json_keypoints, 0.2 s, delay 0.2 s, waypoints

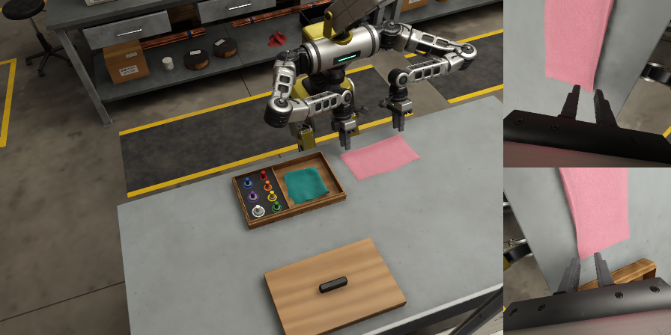R 332 -102 60, 37 -1 -93, 93 -2 37, 26. L 334 140 60, 37 -1 -93, -93 2 -37, 26. Base. Camera 1192 -738 1238, -60 17 -78, 36 93 -8
{"right": {"points": [286.9, -100.8, 171.4, 310.7, -101.2, 51.6, 353.0, -101.9, 68.7]}, "left": {"points": [290.4, 141.3, 171.9, 313.1, 140.3, 51.9, 355.5, 139.5, 68.6]}, "base": [0.0, 0.0, 0.000]}

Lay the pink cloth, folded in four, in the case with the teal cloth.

{"right": {"points": [288.1, -100.9, 171.9, 310.5, -101.0, 51.8, 353.0, -101.8, 68.4]}, "left": {"points": [292.7, 140.2, 172.3, 314.0, 140.1, 52.0, 356.5, 139.2, 68.2]}}
